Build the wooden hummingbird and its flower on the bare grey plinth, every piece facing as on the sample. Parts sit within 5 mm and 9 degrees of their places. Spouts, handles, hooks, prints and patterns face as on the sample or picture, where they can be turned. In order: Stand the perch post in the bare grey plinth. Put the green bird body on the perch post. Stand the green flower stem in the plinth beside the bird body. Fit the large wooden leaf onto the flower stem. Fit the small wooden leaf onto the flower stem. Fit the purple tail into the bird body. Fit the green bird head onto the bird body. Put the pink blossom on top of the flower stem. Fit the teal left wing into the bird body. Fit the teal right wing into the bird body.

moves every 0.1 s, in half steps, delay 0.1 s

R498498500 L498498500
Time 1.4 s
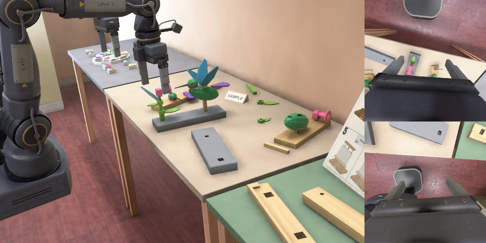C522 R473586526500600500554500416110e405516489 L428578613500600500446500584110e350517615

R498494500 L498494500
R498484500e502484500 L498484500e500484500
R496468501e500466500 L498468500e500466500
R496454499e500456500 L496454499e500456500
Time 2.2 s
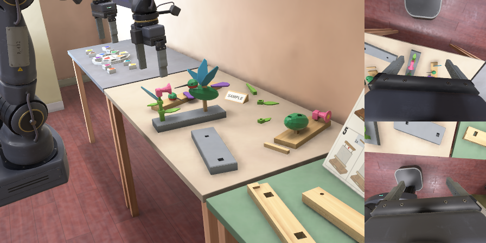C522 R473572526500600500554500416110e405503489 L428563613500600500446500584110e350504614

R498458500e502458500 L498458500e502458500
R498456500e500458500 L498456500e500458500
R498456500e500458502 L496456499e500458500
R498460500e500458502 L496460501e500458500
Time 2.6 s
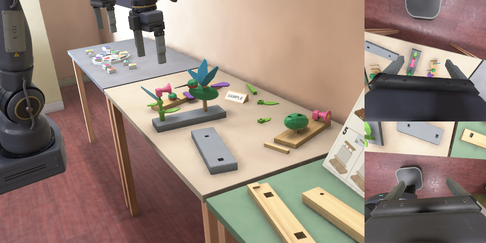C522 R473563526500600500554500416110e405494489 L428554613500600500446500584110e350495615

R496464501e501458502 L496464501e500458500
R496476501e502464500 L498476500e502464500
L498490500
hold
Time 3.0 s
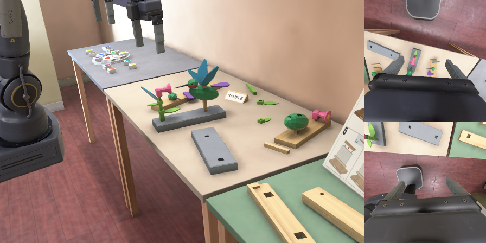C522 R473558526500600500554500416110e405487489 L428549613500600500446500584110e350488615

hold
R498496500
hold
B501500498
B507499491
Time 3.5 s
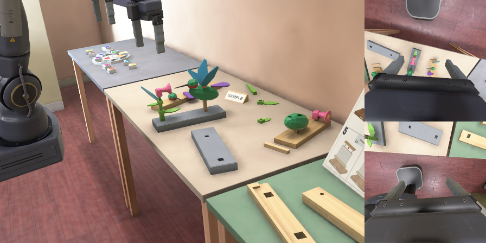C522 R473558526500600500554500416110e405488489 L428550613500600500446500584110e350488615

B517497480
B528495467
B537493456
B544491446
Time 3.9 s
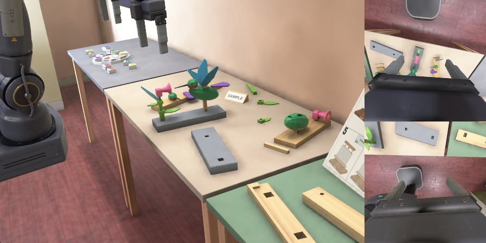C522 R479558520500600500548500412110e410488487 L440549610500600500452500588110e366489618

B551489436
B557487428
B561486424
B563486422
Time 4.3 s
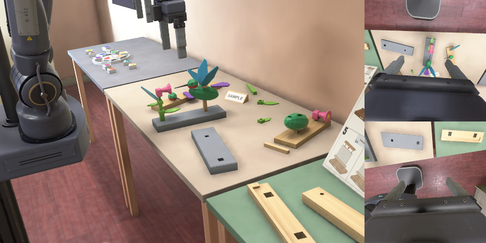C522 R494558502500600500530500405110e420488482 L473549598500600500470500595110e404489619

B564486421
B563486422
B562486424
B559486427
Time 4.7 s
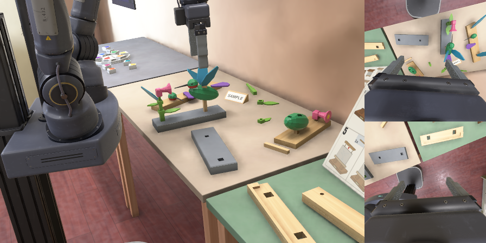C522 R507558476500600500507500400110e431488474 L509549574500600500492500600110e446488611

B552488435
B545491445
B538493453
B528495465
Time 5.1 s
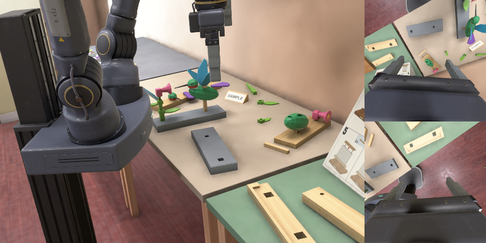C522 R514558452500600500488500401110e437488467 L535549548500600500512500599110e475488599

B519496476
B510498488
hold
hold
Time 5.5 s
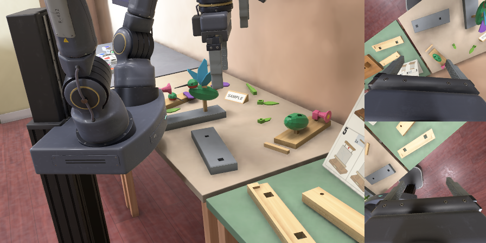C522 R514558446500600500483500401110e438488465 L540549541500600500517500599110e482488595

hold
hold
hold
hold
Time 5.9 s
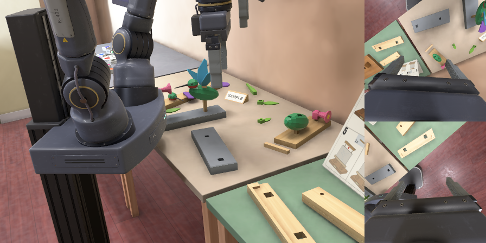C522 R514558447500600500483500401110e439488465 L540550541500600500517500599110e483488595

hold
L499508504500500500460
L500522508500500500460
L504542515499504498460
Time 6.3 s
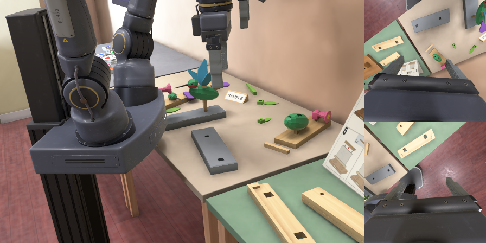C522 R514558447500600500483500401110e439488465 L540552542500600500517500599110e483489595

L507560522495508495500
L509576531492514492460
L511588540490518489460
L514592545489522487467
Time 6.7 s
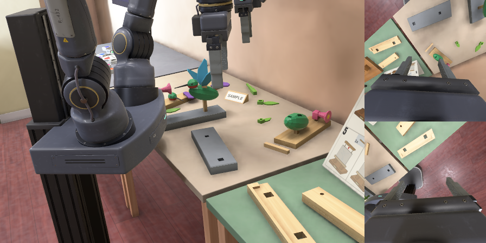C522 R514558447500600500483500401110e439488465 L542567547505600495526503597055e482489600

L514594545487522487500
L515596541487524485500
L514596534488524483500
L514598528488526481500
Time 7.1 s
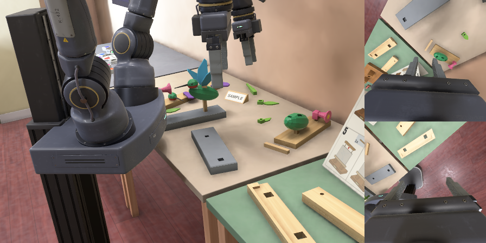C522 R514558447500600500483500401110e439488465 L546588556513598485543508590037e484490605

L513596522488524481500
L513598515491524479500
L514602512491524479500
L513602505491522479500
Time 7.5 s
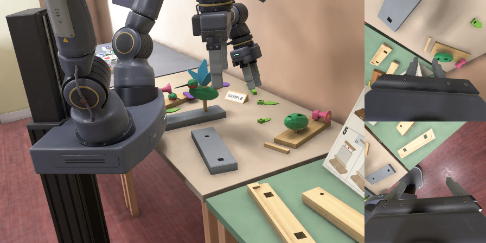C522 R514558447500600500483500401110e439488465 L549609559523594474559507580037e494496607

L512602501493522480500
L513600497492520482500
L511596497494516482500
L509584496495512486500
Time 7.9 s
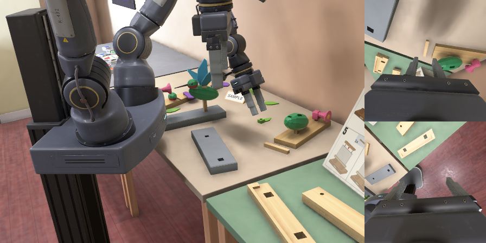C522 R514558447500600500483500401110e439488465 L552631559531589466571503571037e511508605

L506568493497510489500
L505550495
L503534497
L502516499500500498500
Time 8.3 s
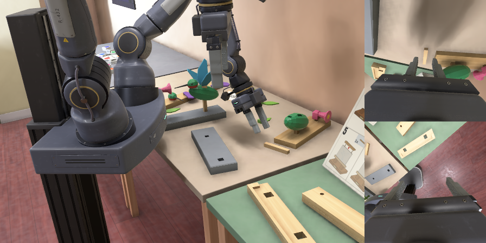C522 R514558447500600500483500401110e439488465 L553642558533587463574501567037e520518602

hold
hold
L498500501
hold
hold
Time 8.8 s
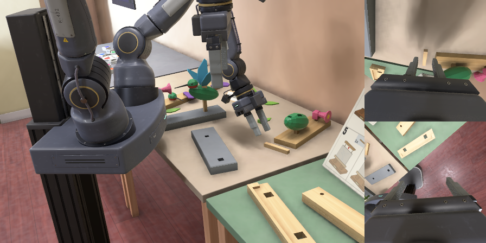C522 R514558447500600500483500401110e439488465 L553643558534586463574500567037e520518601

hold
hold
hold
L496496501
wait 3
L505502495
